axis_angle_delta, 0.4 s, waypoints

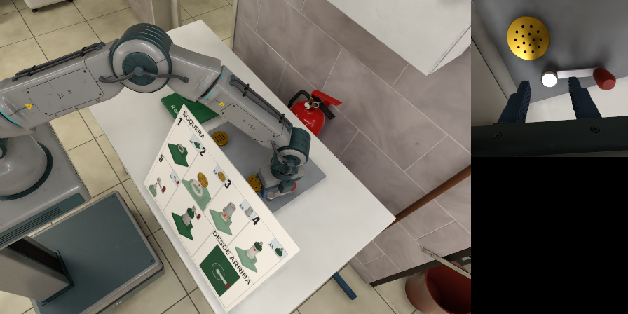R 582 -380 61, -1 0 -100, 97 -26 -1, 46. Base. Camera 218 -567 841, 37 36 -85, 80 -60 9

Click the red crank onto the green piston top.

position: 0.0 0.0 -3.1
